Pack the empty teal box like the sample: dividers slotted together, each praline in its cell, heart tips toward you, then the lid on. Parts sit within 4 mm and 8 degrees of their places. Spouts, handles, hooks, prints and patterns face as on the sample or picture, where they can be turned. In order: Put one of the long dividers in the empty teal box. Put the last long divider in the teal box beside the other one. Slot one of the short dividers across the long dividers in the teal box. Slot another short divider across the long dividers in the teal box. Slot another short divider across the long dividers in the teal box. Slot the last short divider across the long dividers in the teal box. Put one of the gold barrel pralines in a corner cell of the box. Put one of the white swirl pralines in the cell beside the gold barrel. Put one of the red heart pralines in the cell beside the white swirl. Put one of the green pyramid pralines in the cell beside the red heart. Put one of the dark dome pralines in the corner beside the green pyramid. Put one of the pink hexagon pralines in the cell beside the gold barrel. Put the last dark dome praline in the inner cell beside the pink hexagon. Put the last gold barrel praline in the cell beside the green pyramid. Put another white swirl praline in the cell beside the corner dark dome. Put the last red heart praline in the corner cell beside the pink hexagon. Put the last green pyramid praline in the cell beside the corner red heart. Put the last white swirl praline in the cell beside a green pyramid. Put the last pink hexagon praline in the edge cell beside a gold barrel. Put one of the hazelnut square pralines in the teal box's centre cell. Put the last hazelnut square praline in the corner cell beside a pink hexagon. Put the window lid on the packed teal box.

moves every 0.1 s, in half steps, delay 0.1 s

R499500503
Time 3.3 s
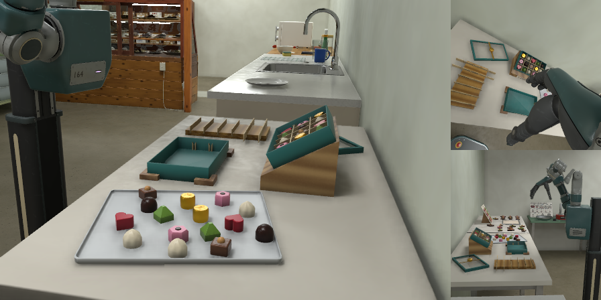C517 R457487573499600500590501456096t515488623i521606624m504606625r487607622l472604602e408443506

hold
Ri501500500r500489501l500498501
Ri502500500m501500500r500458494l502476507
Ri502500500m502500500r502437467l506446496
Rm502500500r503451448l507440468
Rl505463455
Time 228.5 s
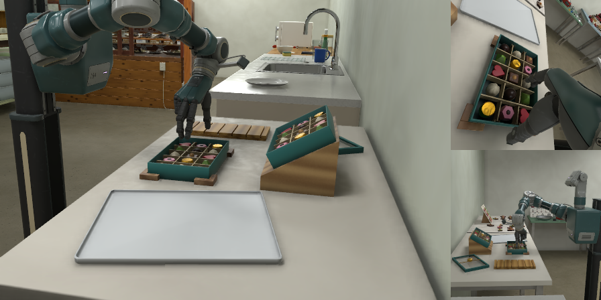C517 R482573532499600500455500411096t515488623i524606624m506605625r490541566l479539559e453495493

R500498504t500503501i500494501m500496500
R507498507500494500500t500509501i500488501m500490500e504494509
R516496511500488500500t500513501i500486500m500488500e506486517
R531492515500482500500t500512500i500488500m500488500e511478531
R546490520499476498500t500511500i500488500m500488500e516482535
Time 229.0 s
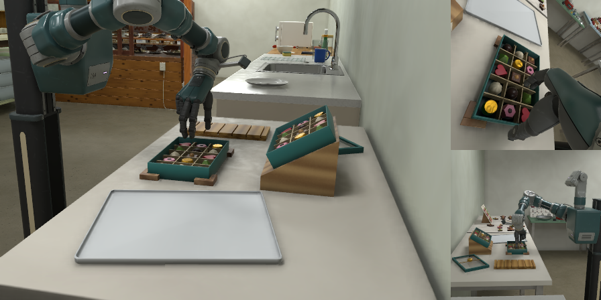C517 R483572533499600500458500409083t515497625i524593625m506597625r490541566l479539559e453493495

R558490527499468498500t500512500i500488500m500488500
R564490530500464500500t500507500i500495500m500489500
R568490532500462500500t500505500i500496500m500495500
R568490532499462498500t500504500m500497500
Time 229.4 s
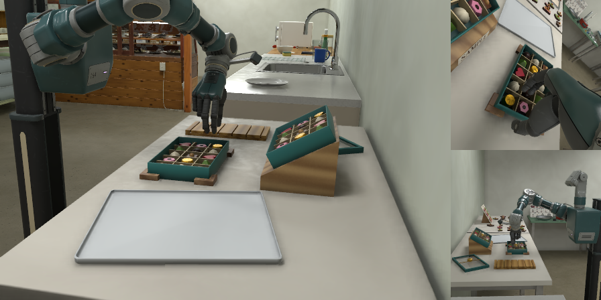C517 R495571537499600500478500402055t515510624i524580625m506582625r490541566l479539559e457491502

R566492531499462498500t500504500
R566494531499462498500t500501500i500499500
R568494532499462498500t500503500i500498500m500497500r500500498l500501498
R568494532500462500500t500501500i500499500m500499500r500499500l501500500
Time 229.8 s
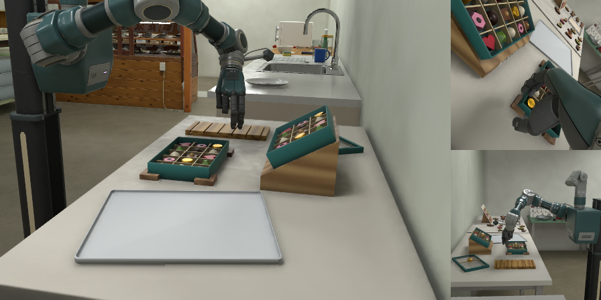C517 R509569543499600499505499400049t515514624i524578625m506579625r490541566l479539559e460492510

R568496532500462500500t500501500i500501500l500500501
R566496531501462497500
R567496533501462497500i500501500
R567498530501462497500
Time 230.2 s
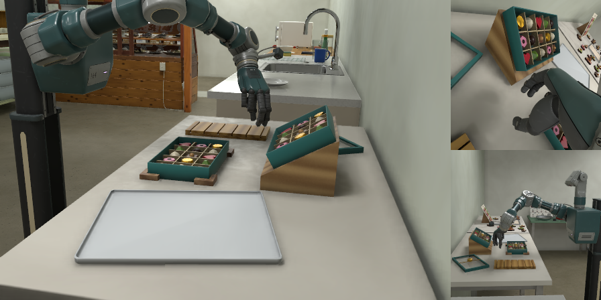C517 R522569549498600499529500404047t515515624i524578625m506578625r490540566l479539559e463493516

R568500532500462500500
R567500530500462500500
R567500533499462498500
R567502530501462497500
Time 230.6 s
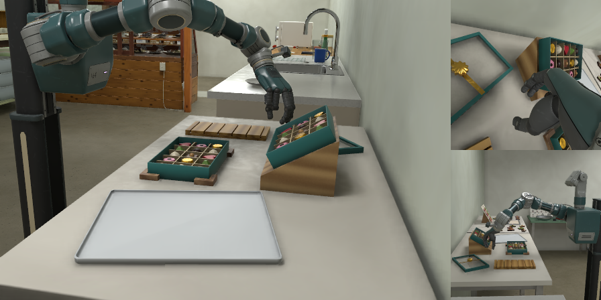C517 R538568556498600499556500417048t515515624i524578625m506578625r490540566l478539560e466497522

R567504530502462499500
R567506530502462499500
R567508533501462497500
R567510533501462497500e517552541
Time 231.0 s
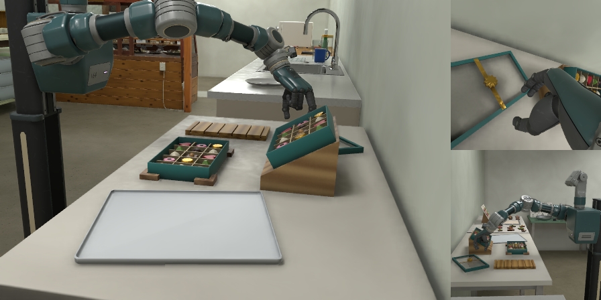C517 R552569562499600499576500435048t515515624i524578625m506578625r490540566l478539560e469502528

R562514529499466498500e514568541
R554520525500470500500e511576543
R538526518502478499500e509560540
R522526512502486499500e505548530
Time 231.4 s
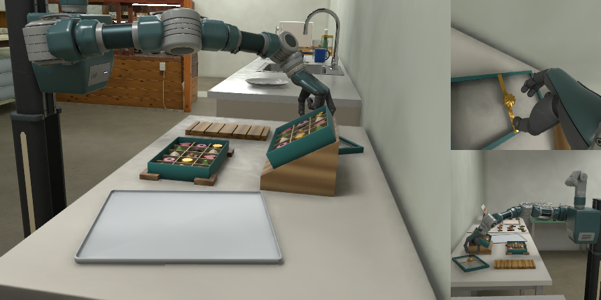C517 R564572567499600499589500454048t515515624i524578625m506578625r490540566l478539560e471514536

R509516506
hold
hold
hold
